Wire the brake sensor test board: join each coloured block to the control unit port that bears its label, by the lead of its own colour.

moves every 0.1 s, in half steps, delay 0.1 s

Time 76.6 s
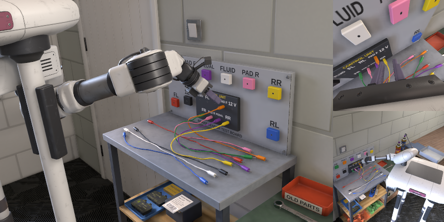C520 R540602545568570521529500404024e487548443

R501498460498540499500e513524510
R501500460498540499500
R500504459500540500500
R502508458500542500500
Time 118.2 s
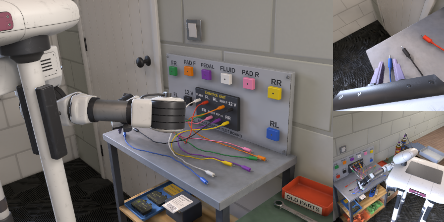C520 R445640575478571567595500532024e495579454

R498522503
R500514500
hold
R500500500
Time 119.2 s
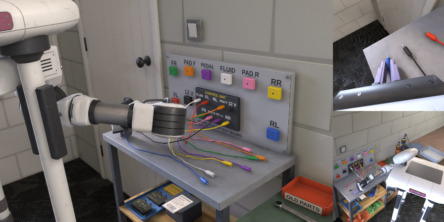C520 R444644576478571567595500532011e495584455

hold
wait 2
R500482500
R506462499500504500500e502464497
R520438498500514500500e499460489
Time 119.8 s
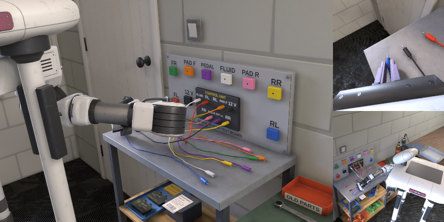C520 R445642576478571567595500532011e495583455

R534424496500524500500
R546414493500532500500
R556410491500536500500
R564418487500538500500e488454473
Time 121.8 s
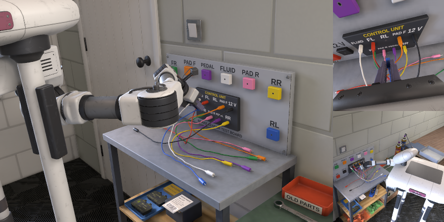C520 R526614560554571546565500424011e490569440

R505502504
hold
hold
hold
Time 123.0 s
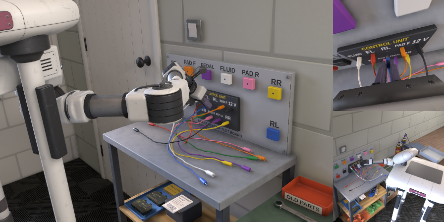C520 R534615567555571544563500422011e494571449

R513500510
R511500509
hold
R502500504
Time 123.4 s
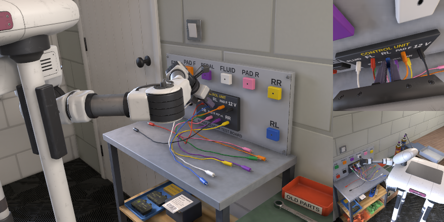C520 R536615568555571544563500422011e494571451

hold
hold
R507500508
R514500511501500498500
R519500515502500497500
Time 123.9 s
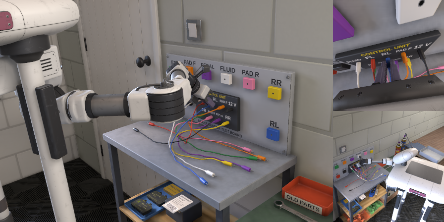C520 R537615569555571544562500422011e495571452

R519500515
R519500515
hold
hold
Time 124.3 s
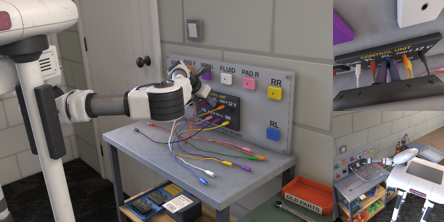C520 R538615569555571543562499422011e495571453

R513500510
R508500506
R502500504504500498500
R497500500502500501500e498492496
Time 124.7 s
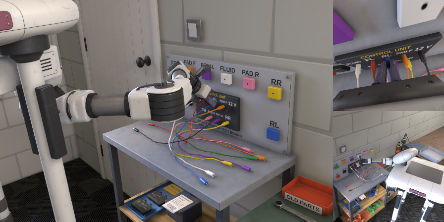C520 R538615569555571544562500422011e495571453

R497500500500500500500e500492500
hold
hold
hold
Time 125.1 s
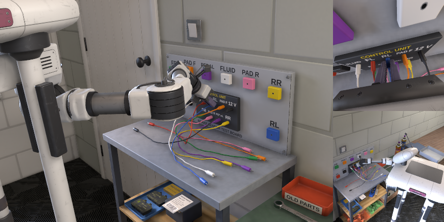C520 R538615569556571544562500422011e495570453

R498500499500498500513
hold
hold
hold
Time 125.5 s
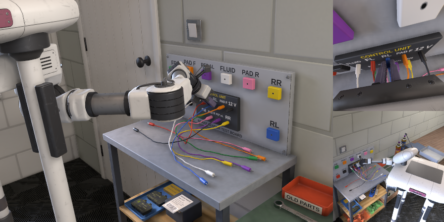C520 R538615569555570544563500422011e495570452

hold
hold
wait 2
R491484493
R480466487
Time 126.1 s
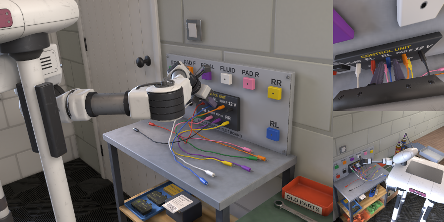C520 R538615569555571544563500422024e495570452

R464448487500492500500
R452446490500482500500
R446460503500472500500
R449478516500464500500
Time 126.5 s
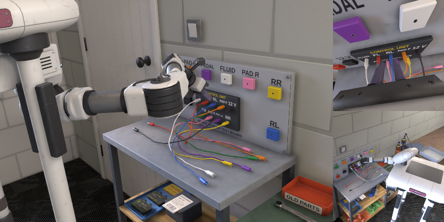C520 R532607567554571547566500425024e493565448

R452492525500460500500
R450496527502460501500
R449496526502460501500
R450496524500460500500
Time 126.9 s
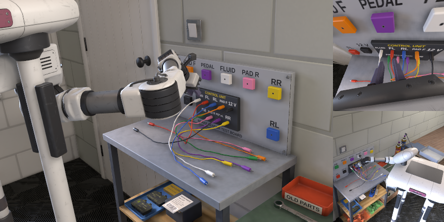C520 R520603571538571560585500447024e492565445

R452498525500458500500
R450500527500458500500
R450504524500460500500
R450508524500460500500
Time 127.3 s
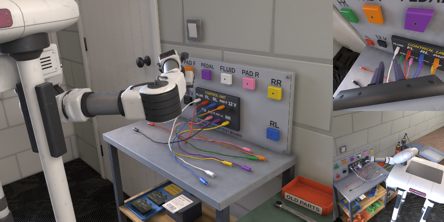C520 R510602576519571568597499474024e492568445

R453512524502460501500
R453518524502458501500
R451528523500458500500
R451534523500460500500
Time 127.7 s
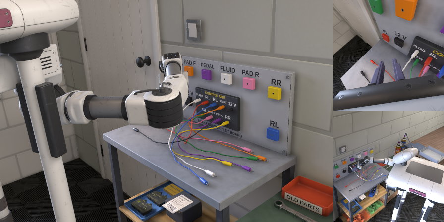C520 R501604580501570571600500499024e494574448

R453542524500460500500
R456548524500460500500
R454558522500460500500
R457566522500460500500
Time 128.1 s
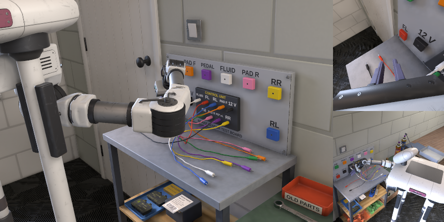C520 R489613586478571567595500531024e495583456

R460574522500464500500
R464572520500468500500
R473556514500474500500
R483538509500482500500
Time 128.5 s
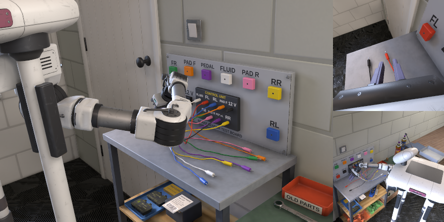C520 R481628590461571559583500555024e495593465

R492518504
hold
hold
R494508508500496500500
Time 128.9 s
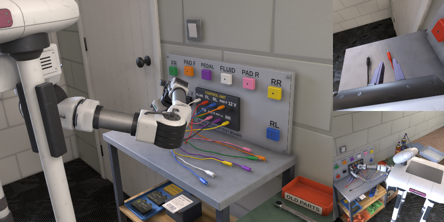C520 R479633591456571556579500562024e495597468

R487516520500492500500
R475526531500488500500
R473530534500488500500
R478534528500488500500
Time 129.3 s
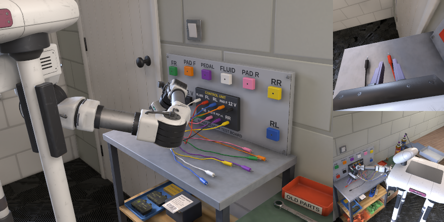C520 R475636596453571553575500567024e495598473

R485532519500492500500
R493528509
R498524503
hold
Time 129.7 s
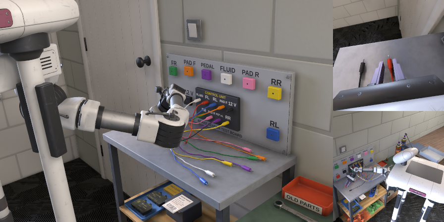C520 R472643599450571551571500570024e494601479

R500506500
hold
hold
R500502500498500499476
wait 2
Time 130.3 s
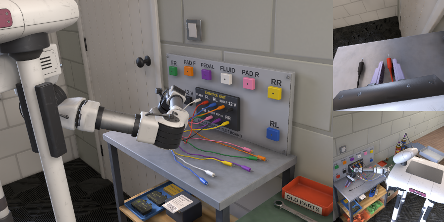C520 R472644599451571551571500570024e494602479

hold
R500502500
hold
hold
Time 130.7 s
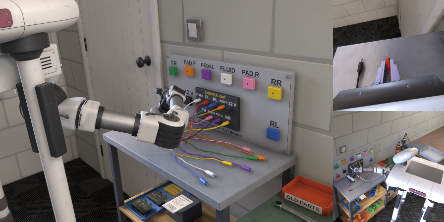C520 R473644599451571551571500570011e494602479

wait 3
R500482500500502500500
R499464502500506500500
R503448505500518500500
R507444511500530500500
R508446512500538500500
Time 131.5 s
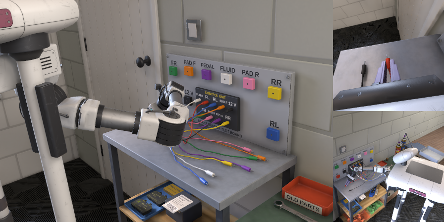C520 R473638600454571553575500566011e495598477

R508452512502540501500
R507456511502540501500
R507460511500542500500
R505468509500542500500
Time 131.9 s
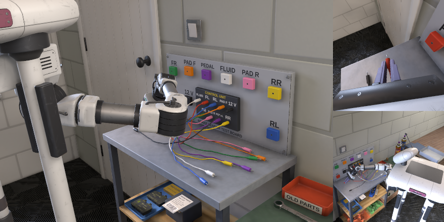C520 R474627602470570564591500542011e497589473

R504474508500540500500
R503480505499540502500
R503486505499542502500
R502492504500542500500e500496516
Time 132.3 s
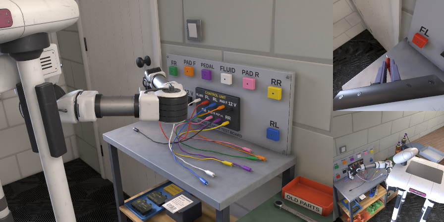C520 R475621604490571570599500514011e498579473

R500496503500542500500
R499498502500542500500
R498502503500542500500
R499504502500542500500
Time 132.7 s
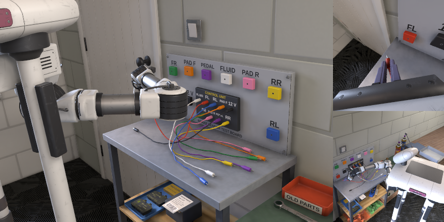C520 R475620605511571570599500485011e498579477

R497506500500542500500
R499506502500542500500
R502508504500542500500
R511512509497542500500
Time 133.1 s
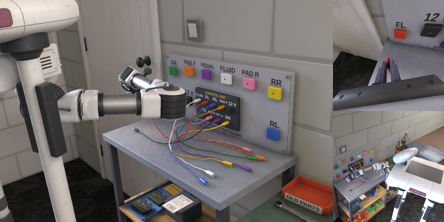C520 R475621605529570565591500459011e497582486

R522518515497540500500
R535524523500538500500
R543528526500536500500
R538524526500528500500
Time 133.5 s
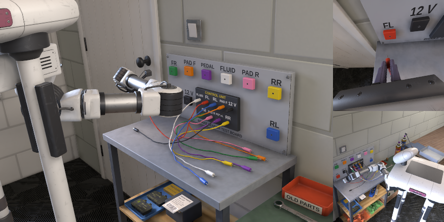C520 R478624607546571553576500435011e495585498

R529518521500518500500
R517510511
hold
hold
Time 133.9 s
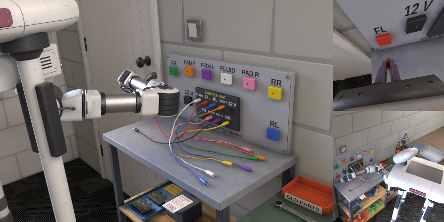C520 R485628612555571544563500422011e493587504

hold
R514498511
R527496524
R533496529500502500500e495490519
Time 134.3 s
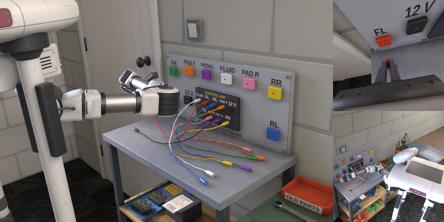C520 R487628614555571544563500422011e493587504

R530498529e495488519
R524498521
R519500515
R514500511
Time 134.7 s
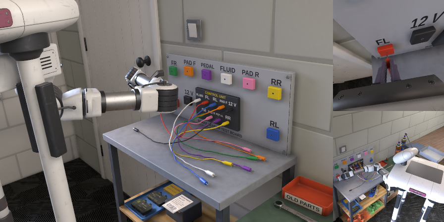C520 R493628619555571544562500422011e492585508

R513500510
hold
R503500502
hold
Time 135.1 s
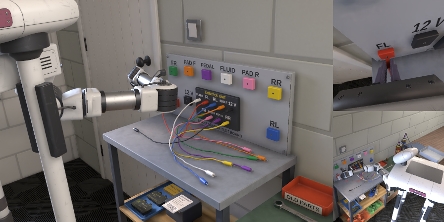C520 R495628621555571544562500422011e492585508

hold
R508500506501500498500
R516500512
R519500515501500498500
R519500515502500497500
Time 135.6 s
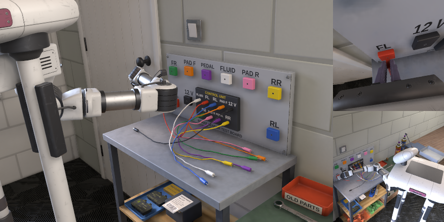C520 R496628622555571544562500422011e491585509

R517500514
hold
R517500514
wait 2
R513500510502498497500
R506500505
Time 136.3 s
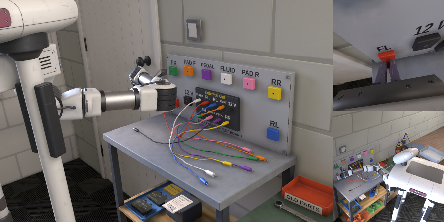C520 R496628622556571543562500421011e491585510

R502500501503498500500
R497500498
R497500498500500500500
hold
